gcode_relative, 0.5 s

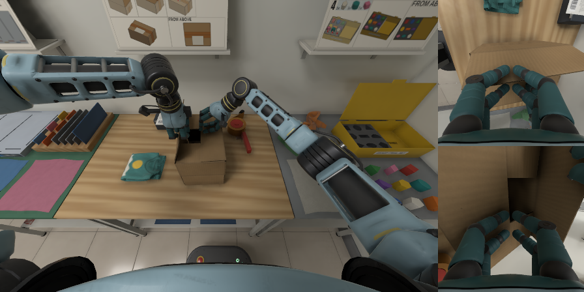R 570 65 212, -2 68 -74, -2 74 68, 4, tips 19 -10 132, 19 10 131, -19 10 131, -19 -10 132. L 481 130 270, 20 1 -98, 98 3 20, 4, tips 18 10 131, 19 -9 131, -19 -10 131, -19 10 131. Base. Head 0 52. Camera 127 1 640, 62 0 -78, 0 -100 0

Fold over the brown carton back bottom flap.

T1 G91 G1 X1.2 Y-1.1 Z3.3 A0.0 B0.0 C0.0 S7.2
T1 M100 (thumb) 0.0 1.0 -1.0
T1 M100 (ring) 0.0 0.9 -1.3
T2 G91 G1 X-0.1 Y7.9 Z3.7 A0.3 B0.0 C0.1 S4.9
